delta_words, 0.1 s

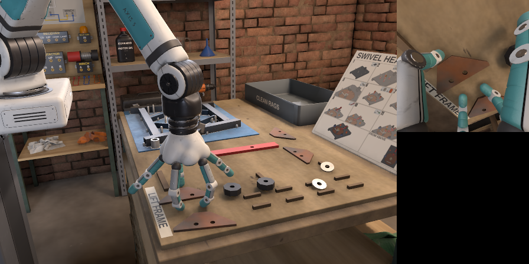R -38 367 639, 0 100 2, 28 2 -96, 81, tips 0 -63 147, 112 -36 129, 25 35 147, -23 32 146, -113 -37 129. Base. Camera 394, -1 33 94, 100 4 0

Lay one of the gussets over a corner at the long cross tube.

R left 4 down 6 away 3 tipaway 1 tipleft 1 close 14t500500500i499501500m493490500r507491500l500500500 B500500500
